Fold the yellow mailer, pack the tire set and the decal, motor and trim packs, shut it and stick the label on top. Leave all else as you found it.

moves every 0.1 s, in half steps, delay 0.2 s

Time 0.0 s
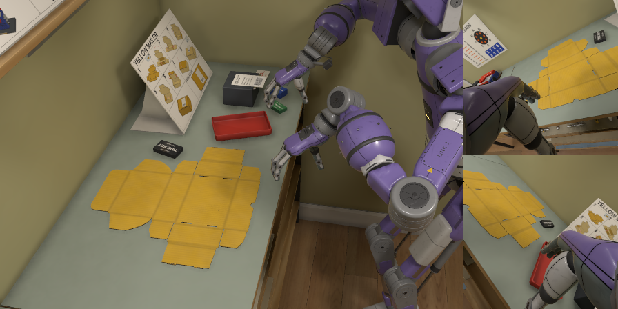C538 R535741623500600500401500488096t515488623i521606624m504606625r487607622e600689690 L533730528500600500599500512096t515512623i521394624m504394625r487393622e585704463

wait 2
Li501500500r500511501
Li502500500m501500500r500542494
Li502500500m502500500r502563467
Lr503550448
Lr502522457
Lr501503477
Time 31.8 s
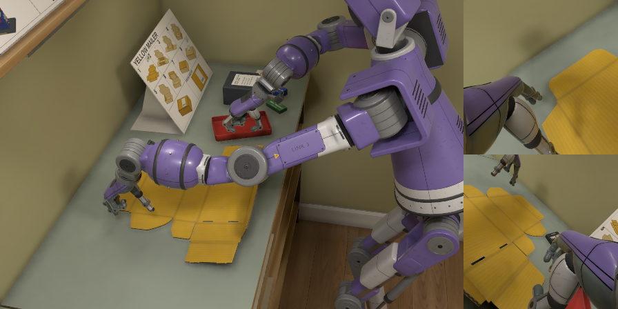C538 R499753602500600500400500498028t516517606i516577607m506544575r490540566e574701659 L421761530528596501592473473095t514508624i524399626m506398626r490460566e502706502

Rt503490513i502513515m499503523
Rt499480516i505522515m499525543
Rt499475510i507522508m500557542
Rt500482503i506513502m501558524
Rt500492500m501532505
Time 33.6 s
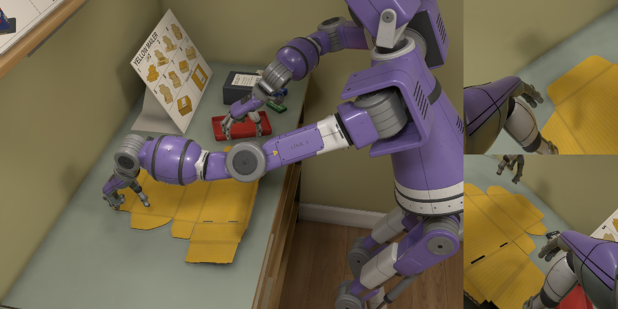C538 R499755602500600500400500498079t515500624i524592625m506595625r490540566e574702659 L420759533527596502592475469077t515499625i524407626m506407626r490460566e501704504

R498576503t500498500i500503500m500501500r500500501e504532486 Lt500507499i500497499m500496500r500500502
R499548502e503520490
R502528501
R506528501t500497500 Lm500499500
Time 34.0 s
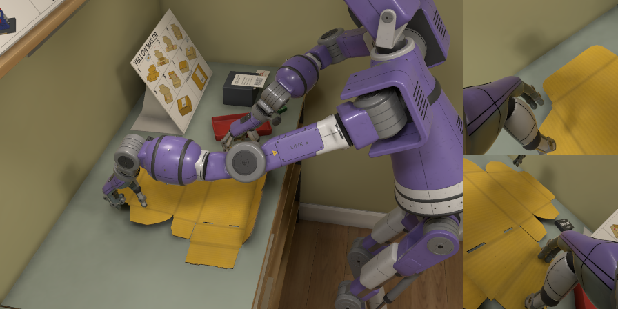C538 R498772602500600500400500501070t515505625i524590626m506590625r490540566e575710655 L420759533527596502592475469067t515493625i524411626m506410625r490460565e501704504

Li500499500
Rt501497500m501503501
hold
Rm501504502
hold
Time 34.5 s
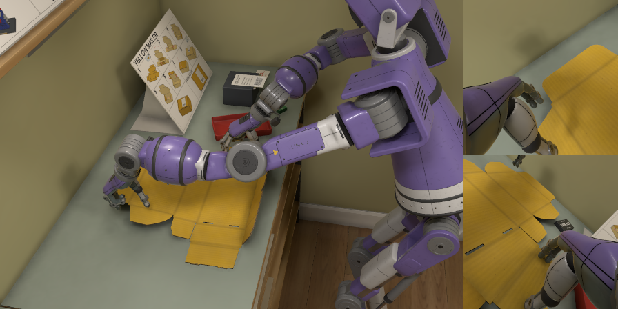C538 R497772602500600500400500501073t515503625i524592626m506590624r490540567e575710655 L421759533527596502592475469075t515498624i524408625m506408625r490460566e501704504

Rt501496500m501505502 L495498501
hold
Rm501506502 L496498502
Rt501496499m501507501
hold
Rm501508501 L500504500
Rt501495500 L507522500
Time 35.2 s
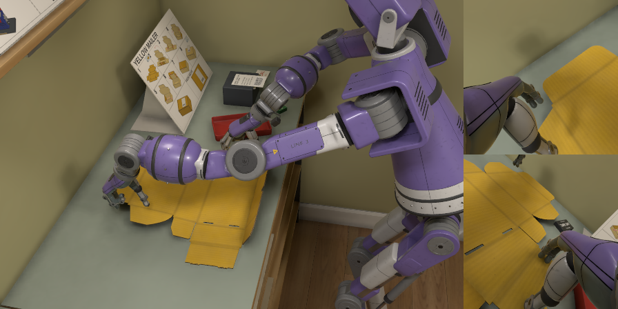C538 R497772602499600500400499501073t515503625i524592626m506589625r490540567e575710655 L420759533527596502592475469075t515498624i524408625m506408625r490460566e500703505

Rm501508502 L515542497
Rm501509502 L518552497
L519542495501500503500
L526510495504500505500
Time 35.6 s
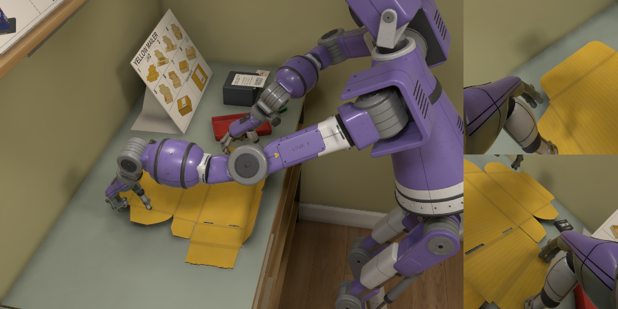C538 R497772602499600500400499501073t515503624i524592626m506590625r490540567e575710655 L422763532527596502592475469075t515498624i524408625m506408625r490460566e502707503

Rt501494500m502510501 L533474491508498507500
Rm502511501 L538440490513498510500
Rm501511501 L546422490518498513500
Rm501512501 L555418488520498514500i501504501
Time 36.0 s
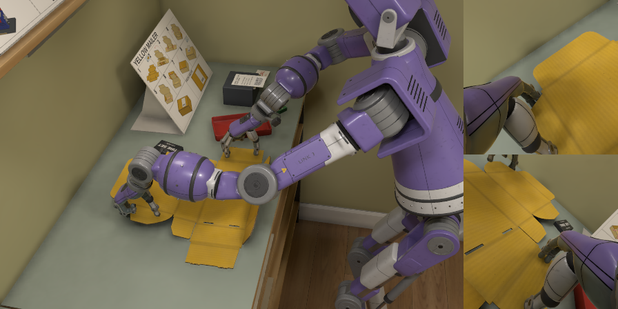C538 R497772602499600500400499501073t515503624i524592626m506590625r490540567e575710655 L428766531523597505593479469076t515498624i523406625m506408625r490460566e508716494

Rt502494499 L563424488519498511500i501505501
Rm500512501 L571432486517498510500i501506501
Rm500512501 L577442487514498508500i501507501
Rm500513501 L583450486509502505500
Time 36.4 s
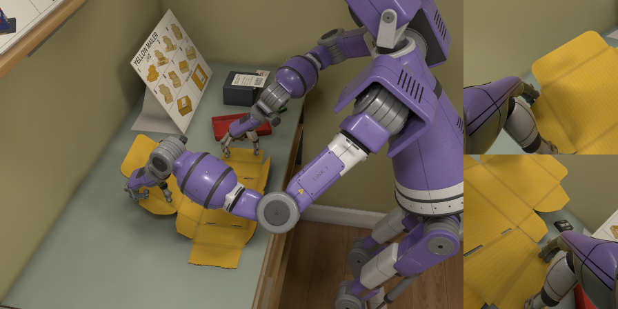C538 R497772602499600500400499501074t514502625i524592626m507590625r490540567e575710655 L438749528512598518595494469077t515498624i523404625m506408625r490460566e518721477

L582460483505510503500i501507501
Rt504494500m499512501 L579470476503528502500
L574480472502548501500
Rt505494500 L559490474498562503500
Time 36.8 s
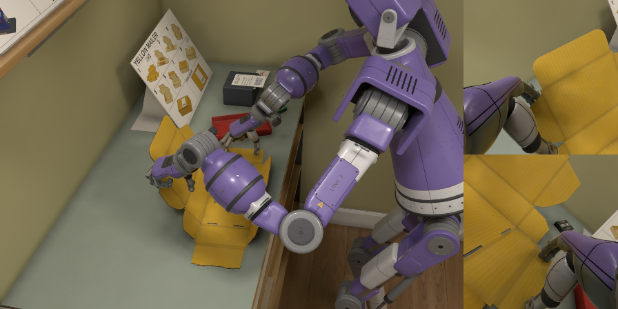C538 R497772602499600500400499500075t513502624i524592626m507591625r490540567e575710655 L455737525506597525595503468076t515498624i524407625m506408625r490460566e529723464

Rm499511500 L546502481494568503500
L538514487488568505500i499502500
Rt503498500m500504500r500500499 L533522491487566506500
Rt502507500i500496500m500494500r500500498 L529530498488566509500i499501500
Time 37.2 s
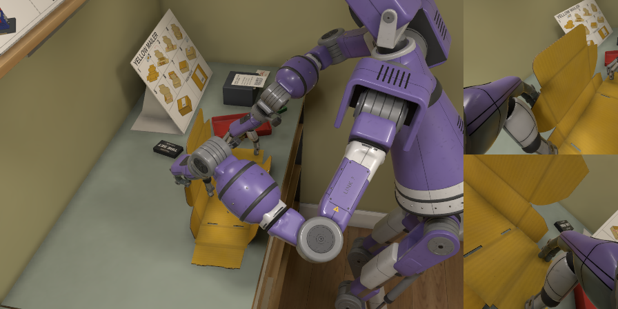C538 R497772602499600500400499500076t514502624i524592626m506594625r490540567e575710655 L469734519511597520574505433074t515498624i525410626m506408625r490460566e535718454

Rt502517500i500492500m500489500r500500497 L523540504488568512500
Rt502524499i499489500m500485499r500500497 L517554510490568513500i500499500
Rt502520500i500492500m500486500r500500497 L514564513495564513500i501499500
Rt502514501i500496501m500494501r500500497 L506574513497550512500
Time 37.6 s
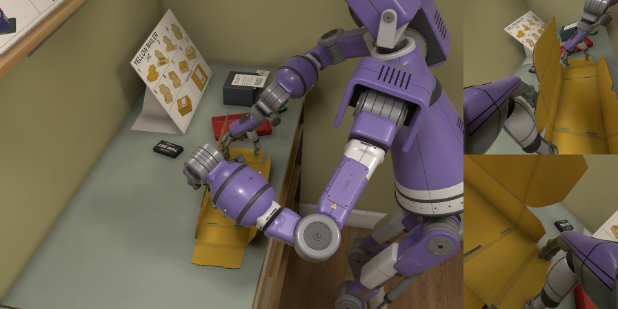C538 R497772602499600500400499500076t514502624i524590625m506596625r490540565e575710655 L475740518510599505535501406074t515498624i523411626m506408625r490460566e533716453

Rt502509501i500497501m500502501r500500497 L502580513498538511500i501499500
Rt502506501i500499501m500504501r500500497 L498580508498522508500i501499500
Rt502504501m500505501 L495572504500510504500i501499500
Rt502503501i500501500m500505501r500501499 L500552500i501499500
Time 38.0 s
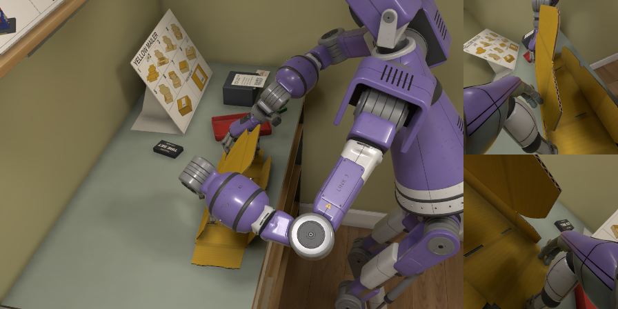C538 R498772602500600500400500501067t513504624i523589626m506584625r490540561e575710655 L477754520502600501497501400075t515498624i523410625m506408625r490460566e532720458

Rt502502500m500505500r500501501 L505536499
Rt502500500i500502499r500501502 L505534499i499499501
Rr500500503 L503532499491500499500
Rm500504501 Li500498501
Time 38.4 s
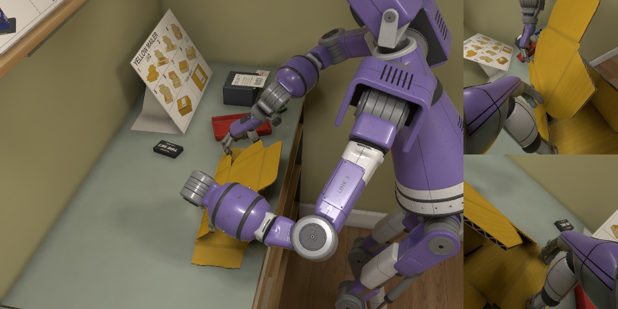C538 R498772602500600500400500501068t513504625i523589626m506586625r490541559e575710655 L477762521500600504492504400075t515498624i524409625m506408625r490460566e534723459

Rt502499500r500499502
Rr500499502
hold
hold
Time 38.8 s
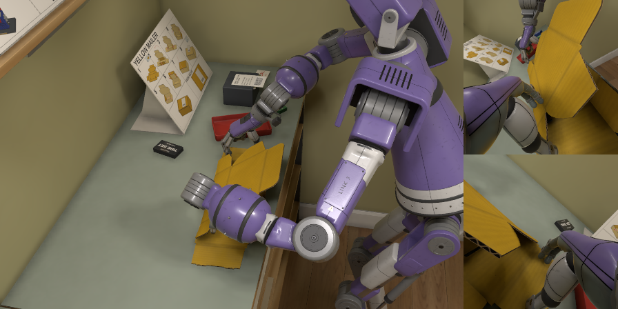C538 R498772602500600500400500500069t513504624i523589625m506587624r490541562e575710655 L477763520500600505492505400075t515498624i524409625m506408625r490460566e534723459

Rr500500501 L496524502
L478510501i499498500
L456496500490498497500i499497500
L434494494497498489500i497498500
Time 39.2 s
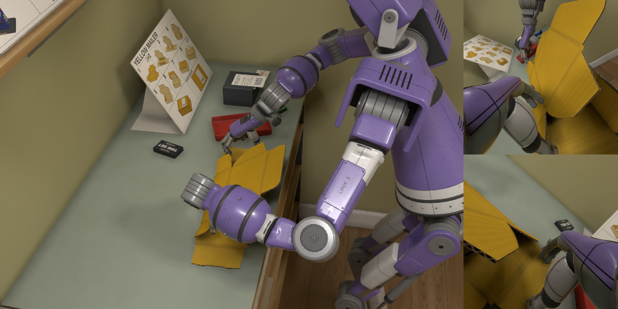C538 R498772602500600500400500500069t513504624i523589625m506587624r490540564e575710655 L477763520500600505492505400075t515498624i525409626m506408625r490460566e534723459

L427494485505498480500
L434502475516496477500i499501500
R505524503r500500501 L438510471525492477500i500502500
R505504503 L447516471522478478500i501502500
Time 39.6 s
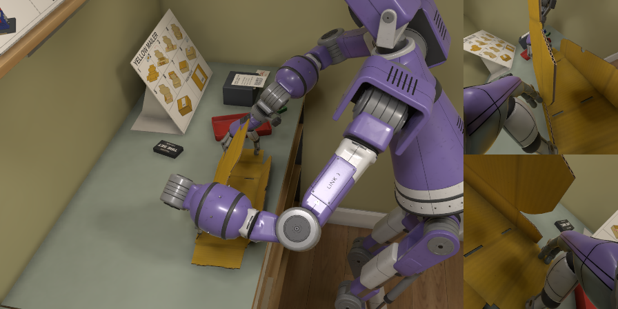C538 R498772602500600500400500500070t513503624i523589625m506587624r490540564e575710655 L467762519509599505492506400077t515498624i523406625m506408625r490460566e524721467

R505482503 L458516473511464477500i501502500
R502476504 L476510481505470484500
Rt500499500i500501500m500502500r500500501
Rm500501500
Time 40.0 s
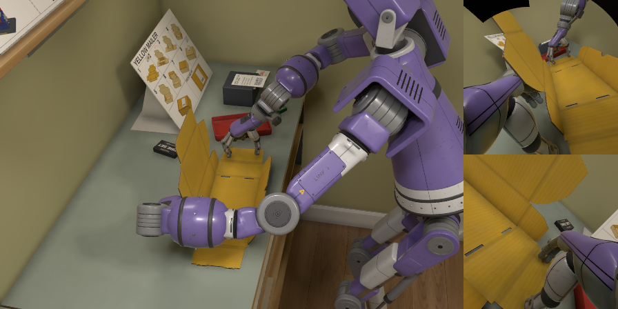C538 R498771602500600500400500501072t515503624i523591625m506590625r490540565e575710656 L456764514524595522509520402076t515498624i523408625m506408625r490460566e516718475

hold
L498504499
hold
R501502498 L500502500
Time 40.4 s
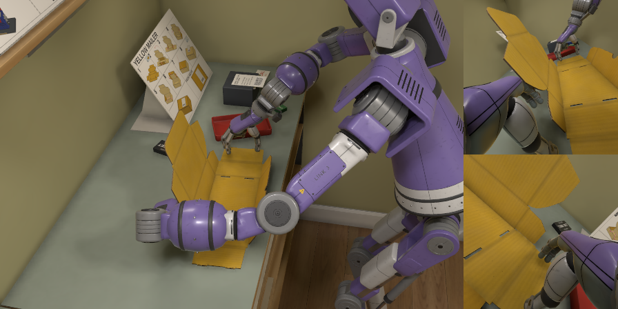C538 R498769603500600500400500501074t515502624i523591625m506592626r490540566e575709656 L456764513525594524515521403075t515498624i523408625m506408625r490460566e516718475

hold
hold
hold
R509456496500498500500t500505500i500494500m500495500
R517408491498496499500t500511500i500488500m500490500e499454522
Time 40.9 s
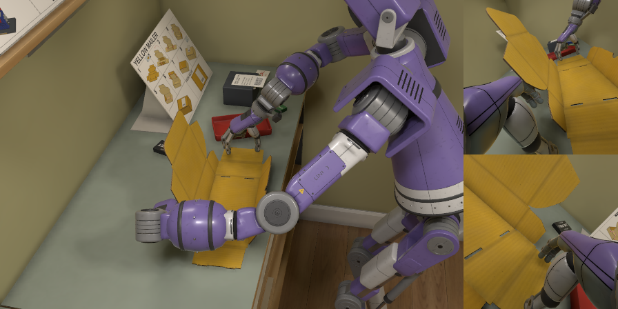C538 R498769602500600500400500501074t515502624i523591625m506592626r490540566e575709656 L455765513525594524515521403075t515498624i523408625m506408625r490460566e516718475

R513386482495496497500t500512500i500487500m500488500e487444518
R503388471492500493500t500511500i500487500m500488500e472448504
R490392457489504491500t500510500i500495500m500489500e455456490
R481396449485508489500t500508500i500495500m500494500e445458479
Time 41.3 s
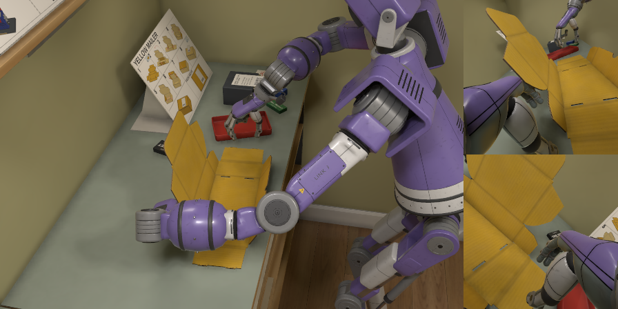C538 R500754600500600499400500499055t515511624i523580625m506583626r490540566e575702659 L455765513525594524515521403075t515498624i523408625m506408625r490460566e516717475

R478398446484510488500t500502500i500497500m500496500e441458470
R477398445484510488500t500499500i501500500m500499500e439454462
R477400445484510488500t501505499i500498500m500496499r500500499e443454459
R474400445485510489500t500502500i500499500m500499500r499500500e445452456
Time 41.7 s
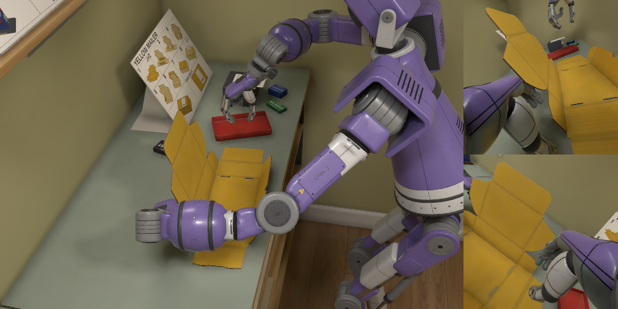C538 R497729589507599487400508504037t515521624i523572625m506572626r490540566e564693655 L455765513525594524515520403075t515498624i523408625m506408625r490460566e516718475

R465410445485510489500t501506499i499497500m500497499r500500499e446454450
R452420444487508490500t500499500i500499500m500501500r500500501
R430446445491506492500
R413474451493504496500i500501500
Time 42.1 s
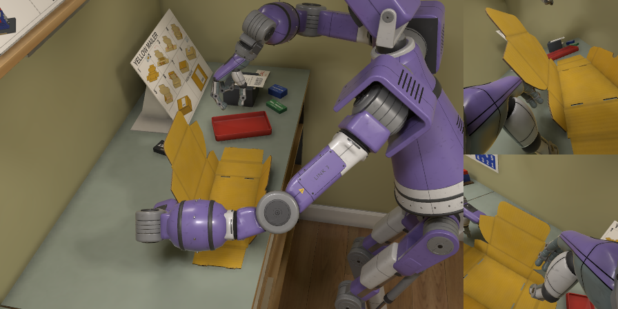C538 R490709577514596476402517510031t515524624i523571625m506569625r490540565e552683646 L455765513525594524515520403075t515498624i523408625m506408625r490460566e516717475

R404498458i500501500
R398510464
R399518467e464484412
R402522466e469470406
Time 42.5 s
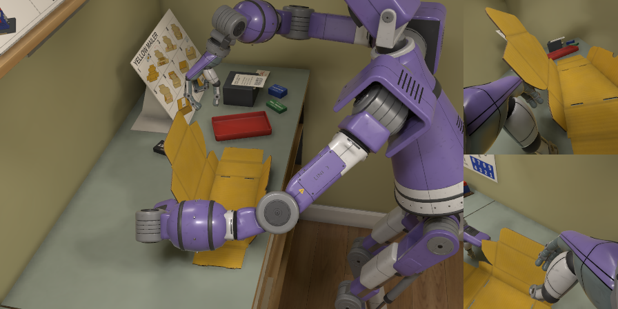C538 R472703567517594471403521511034t515522624i523571625m506571625r490540566e541677630 L455765513525594524515520403075t515498624i523408625m506408625r490460566e516717475

R419534471e478472418
R444544481e489484440
R474556494e496504479
R496554500e500516507
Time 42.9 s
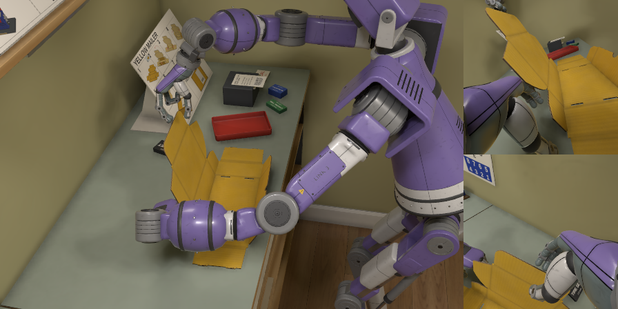C538 R454709560518594471403522511034t515522624i523571625m506571625r490540567e534672611 L455765513525594524515520403075t515498624i523408625m506408625r490460566e516718475

R502540504
hold
R500504500
hold
